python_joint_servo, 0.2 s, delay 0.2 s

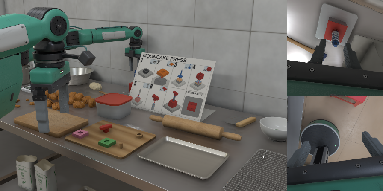R joints 120 63 -99 120 -69 99 -123, 460 -300 302, 0 0 -100, 0 -100 0, 110. L joints 87 81 -84 49 88 -92 37, 463 852 152, 0 0 -100, 93 -37 0, 38. Torso joints 591. Base. Camera 755 -973 575, -13 95 -30, 99 13 0
right.servo_j([2.098, 1.102, -1.732, 2.090, -1.211, 1.722, -2.145])
right.gripper.move(0.110)
left.servo_j([1.520, 1.409, -1.460, 0.862, 1.528, -1.605, 0.647])
left.gripper.move(0.038)
torso.move(0.591)
base.move(0.000, 0.000, 0.000)

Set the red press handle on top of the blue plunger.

right.servo_j([2.097, 1.102, -1.730, 2.090, -1.210, 1.723, -2.145])
left.servo_j([1.613, 1.401, -1.514, 0.848, 1.514, -1.645, 1.018])
